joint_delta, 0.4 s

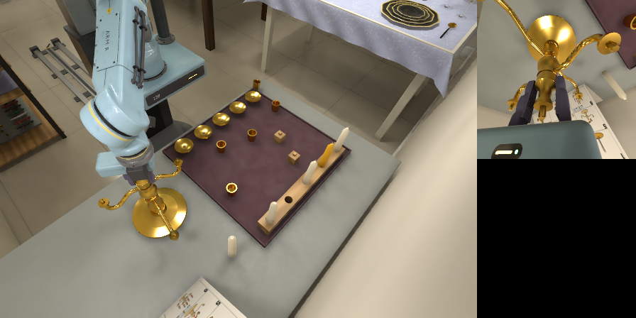R joints 18 46 -24 70 -139 -80 -164, 597 -310 185, 0 1 -100, 58 81 0, 31. Torso joints 480. Camera 941 -390 684, -39 42 -82, 72 70 2

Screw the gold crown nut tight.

R489510471490529489644470
